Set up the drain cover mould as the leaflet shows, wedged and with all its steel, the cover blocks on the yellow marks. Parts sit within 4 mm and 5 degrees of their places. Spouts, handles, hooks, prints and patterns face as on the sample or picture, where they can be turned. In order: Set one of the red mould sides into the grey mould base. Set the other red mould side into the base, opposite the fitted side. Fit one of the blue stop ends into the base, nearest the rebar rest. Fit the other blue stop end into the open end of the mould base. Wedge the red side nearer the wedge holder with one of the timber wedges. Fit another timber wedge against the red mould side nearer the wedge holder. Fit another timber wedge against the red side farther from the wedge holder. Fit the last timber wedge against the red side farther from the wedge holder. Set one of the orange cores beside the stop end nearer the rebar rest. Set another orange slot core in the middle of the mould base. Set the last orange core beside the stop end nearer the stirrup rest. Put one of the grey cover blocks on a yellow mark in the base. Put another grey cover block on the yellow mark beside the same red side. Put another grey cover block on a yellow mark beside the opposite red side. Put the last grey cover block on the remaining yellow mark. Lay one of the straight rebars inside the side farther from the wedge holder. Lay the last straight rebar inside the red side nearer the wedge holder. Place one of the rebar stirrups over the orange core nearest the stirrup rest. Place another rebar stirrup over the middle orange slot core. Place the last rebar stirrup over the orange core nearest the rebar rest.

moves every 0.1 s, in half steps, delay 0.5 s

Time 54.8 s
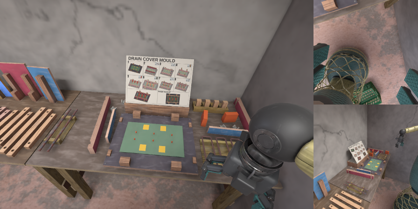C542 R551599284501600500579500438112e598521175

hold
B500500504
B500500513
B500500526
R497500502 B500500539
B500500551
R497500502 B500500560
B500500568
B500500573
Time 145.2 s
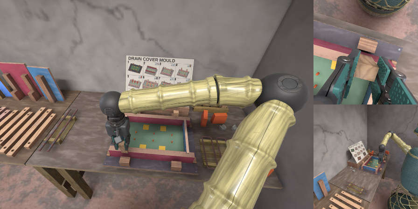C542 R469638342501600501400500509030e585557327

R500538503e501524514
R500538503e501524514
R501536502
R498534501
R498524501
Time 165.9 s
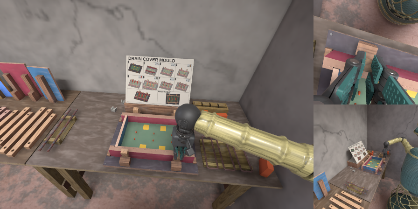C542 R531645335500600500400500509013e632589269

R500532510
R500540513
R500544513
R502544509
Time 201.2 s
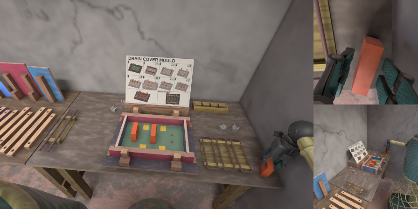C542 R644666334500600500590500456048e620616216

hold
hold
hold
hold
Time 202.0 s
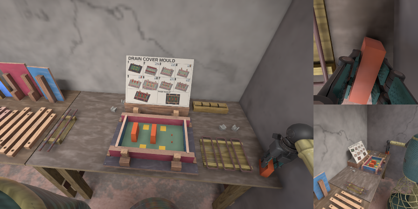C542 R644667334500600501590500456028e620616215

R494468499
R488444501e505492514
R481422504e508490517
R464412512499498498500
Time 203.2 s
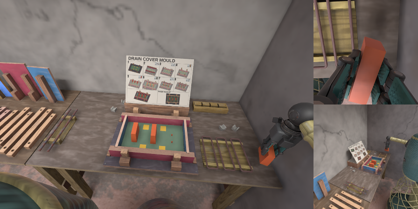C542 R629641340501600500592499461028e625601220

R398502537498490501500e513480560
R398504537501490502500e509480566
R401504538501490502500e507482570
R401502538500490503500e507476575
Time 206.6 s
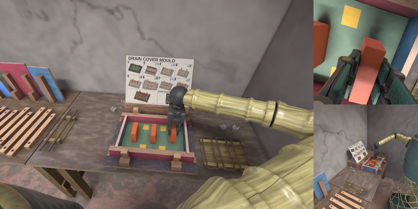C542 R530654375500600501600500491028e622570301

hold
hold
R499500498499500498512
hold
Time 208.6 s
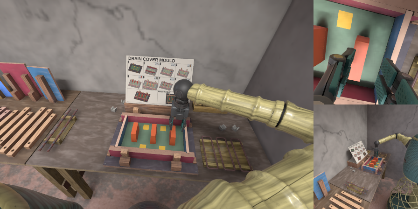C542 R540643377500600501597500477045e625572293

R599500528500542500500
R600500530500542497500
R600500530500542497500
R599498531500542497500
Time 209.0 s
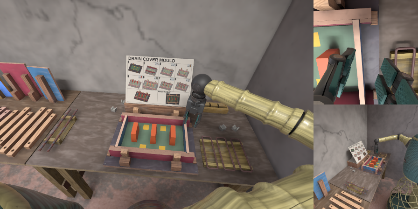C542 R561642383500600500585500448045e628577283

R597498529500542497500
R597502529502542499500
R588518526502540499500
R574536522500534497500
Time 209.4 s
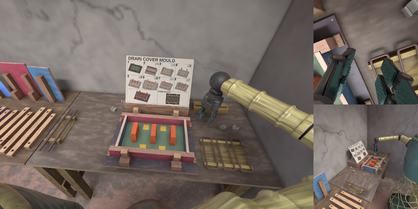C542 R580643389500600500568500427045e629580278

R552556516500524497500
R530566510500514497500
R514560505502506496500
R500548500
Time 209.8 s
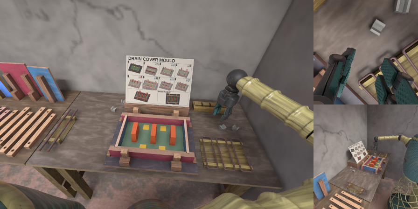C542 R602644395499600500542501409045e629580278

R493530498
R490516497
R488504497
hold
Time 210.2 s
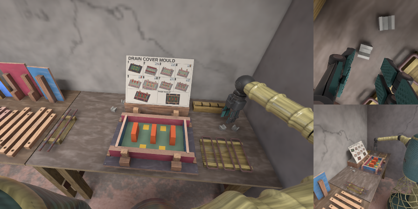C542 R614658399500600500527500404045e629579280

hold
R493496498
hold
hold
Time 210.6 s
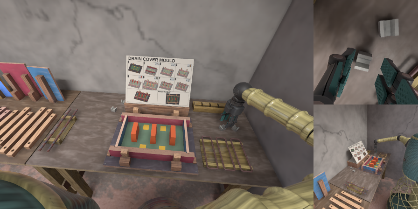C542 R614664399500600500527500404045e629579281

R494502499
R493504500
R494504499
hold
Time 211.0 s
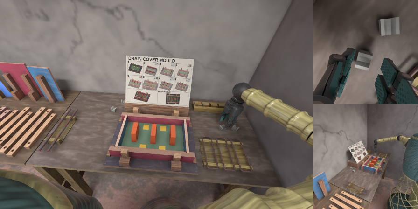C542 R614663398501600501527501404045e629579280

hold
hold
R497510500
R497520500
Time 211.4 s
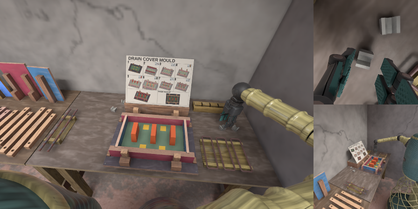C542 R613663399501600501527501404045e629579281

R498528501498498501500
R498532501
R497540500
R499544498
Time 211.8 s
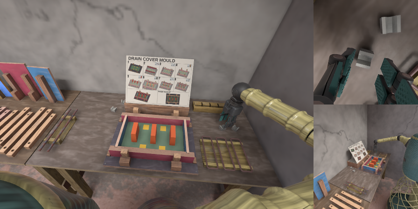C542 R613664399501600501527500404045e629579281

R500534497
R499520498
hold
hold
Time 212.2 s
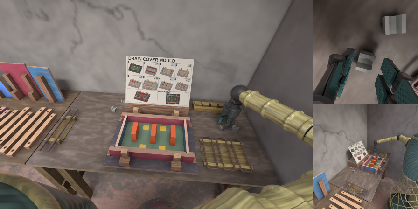C542 R613670399500600500528500404045e628578284

R496500498500500500479
hold
hold
hold
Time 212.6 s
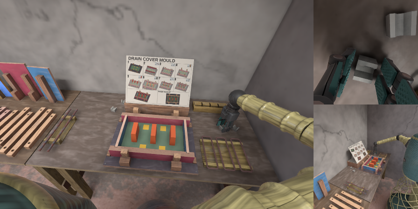C542 R613675399500600500528500404045e628577285

hold
hold
hold
hold
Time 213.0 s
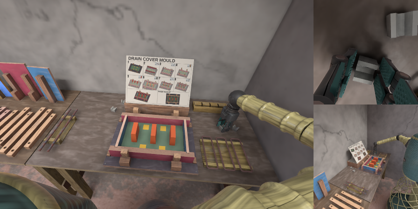C542 R613675399500600500528500404028e628577285

R498498497
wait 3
R497488500
R496472498
R492446499500496500500
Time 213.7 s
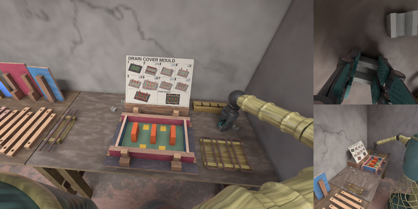C542 R613675399500600500528500404028e628578285

R485424496500488500500
R469408496500472500500
R452408496500456500500
R432418496498442501500
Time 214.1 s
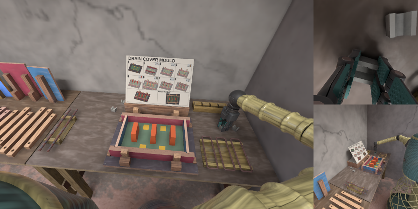C542 R613672399500600500528500404028e628578284

R415434494497434500500
R402452494497430500500
R395470494498430501500
R389484496498432501500
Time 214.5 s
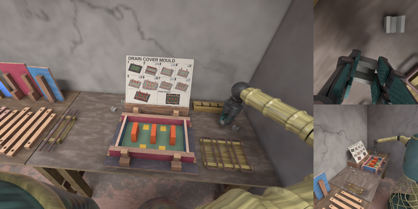C542 R610657398500600501541501409028e629579280

R388494494500436500500
R390500493501442502500
R392504494500450503500
R395504494498468501500
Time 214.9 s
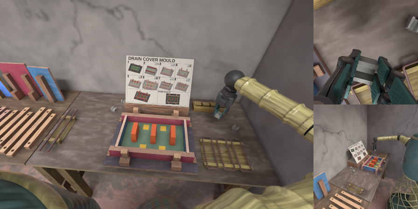C542 R589643397501600501583500444028e628577284

R394504495498486501500e485484546
R395506494
R400510493
R404516495
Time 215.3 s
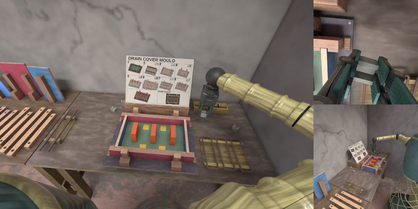C542 R565642396501600501599499484028e625571294

R408526497
R418538497
R426544496
R445544494
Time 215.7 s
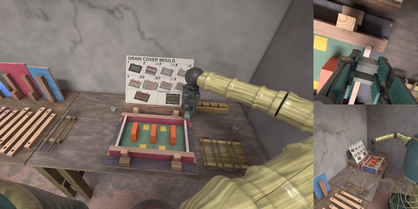C542 R541642394501600500600499491028e620566306

R468540497e485510524
R486534498
R497524500
hold
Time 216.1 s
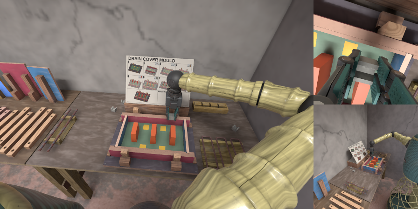C542 R524649394501600500600499491028e612561320

hold
R496498498
hold
hold
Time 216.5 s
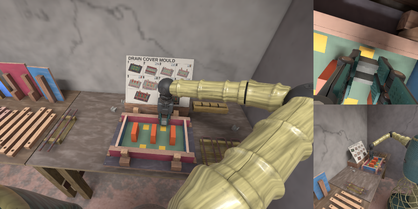C542 R518658394500600500600500491028e609563324

hold
R502498499
R503498500
hold
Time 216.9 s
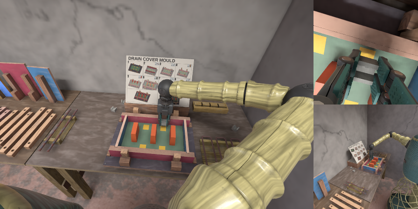C542 R518658393500600500600500491028e609563324

hold
hold
R499498498
R499504498
